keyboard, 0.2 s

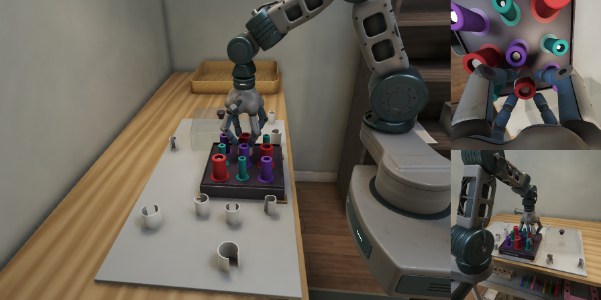R 40 443 791, 0 100 2, -45 -1 90, 50, tips 0 -34 157, 34 0 158, 0 34 157, -35 0 158. Base. Camera 552, -2 52 85, 100 4 0

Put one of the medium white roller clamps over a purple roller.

> a3 r33 s15 q2 z4
